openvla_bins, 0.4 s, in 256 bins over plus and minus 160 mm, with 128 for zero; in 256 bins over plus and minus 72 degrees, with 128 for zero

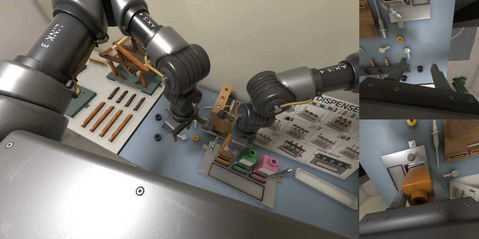R 208 98 577, 1 53 85, 45 -76 47, 52. L 6 47 540, -1 52 85, -71 60 -38, 60. Base. Camera 676, 0 -52 -85

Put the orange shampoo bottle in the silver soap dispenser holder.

128 136 139 128 127 128 113 128 128 128 128 128 128 138 128 128 128
